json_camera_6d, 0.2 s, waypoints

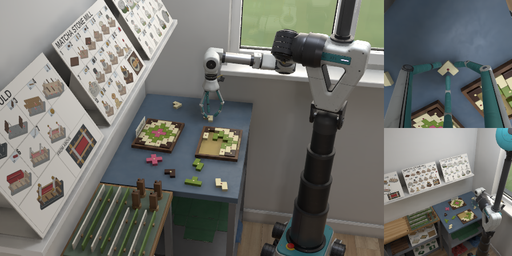R 92 -73 2447, 0 84 55, 22 53 -82, 39, tips 0 -26 200, 23 13 200, -23 13 200. Base. Camera 2198, 0 -83 -55
{"arm": {"position": [0.092, -0.073, 2.447], "rotation": [0.976, -0.118, 0.182, 0.217, 0.533, -0.818], "gripper": 0.039, "thumb": [0.000, -0.026, 0.200], "index": [0.023, 0.013, 0.200], "middle": [-0.023, 0.013, 0.200]}, "base": [0.000, 0.000, 0.000]}

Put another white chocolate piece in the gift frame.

{"arm": {"position": [0.092, -0.070, 2.449], "rotation": [0.976, -0.117, 0.182, 0.217, 0.535, -0.816], "gripper": 0.039, "thumb": [0.000, -0.026, 0.200], "index": [0.022, 0.012, 0.200], "middle": [-0.023, 0.013, 0.200]}, "base": [0.000, 0.000, 0.001]}
